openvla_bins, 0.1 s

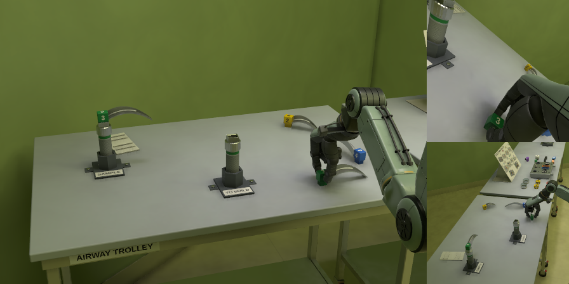R 282 78 1433, 1 91 41, -32 -39 86, 12, tips 20 34 148, 21 78 150, 8 52 90, -13 48 80. Base. Camera 697, -1 -91 -41

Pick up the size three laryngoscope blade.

128 128 128 128 128 128 16 128 129 128 128 128 128 128 128 128 128 128 128 128 128 128
